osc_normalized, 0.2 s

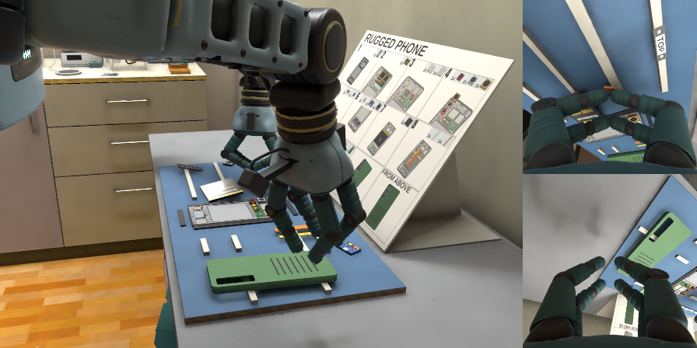R 448 -291 115, 17 10 -98, -50 87 0, 12, tips 18 -14 131, 19 14 131, -19 14 131, -19 -14 131. L 469 107 39, -7 -17 -98, 91 -41 0, 2, tips 19 8 109, 19 -10 109, -19 -7 108, -19 7 107. Base. Camera 264 -749 384, 23 90 -36, 97 -24 2

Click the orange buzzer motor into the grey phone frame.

[0.000, 0.000, 0.000, 0.000, 0.000, 0.000, 0.79, 0.000, 0.000, 0.000, 0.000, 0.000, 0.000, 0.000, 0.000, 0.000, 0.000, 0.000, 0.000, -0.205, -0.173, 0.000, -0.008, -0.005, 0.188, 1.00, 0.000, 0.000, 0.000, 0.000, 0.000, 0.000, 0.000, 0.000, 0.000, 0.000, 0.000, 0.000, 0.000, 0.000, 0.000]
